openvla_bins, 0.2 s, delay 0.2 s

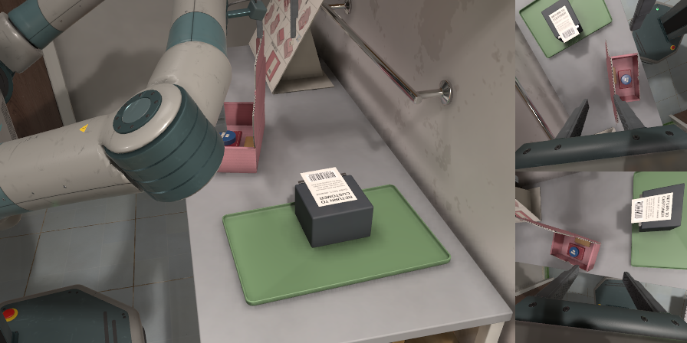R -75 -130 973, 4 59 80, 8 80 -59, 105. L 41 -305 1106, 4 82 57, -100 -2 10, 60. Base. Camera 1412, -4 -82 -57

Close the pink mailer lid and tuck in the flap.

128 128 129 128 128 128 209 128 128 129 128 128 128 120 128 128 128
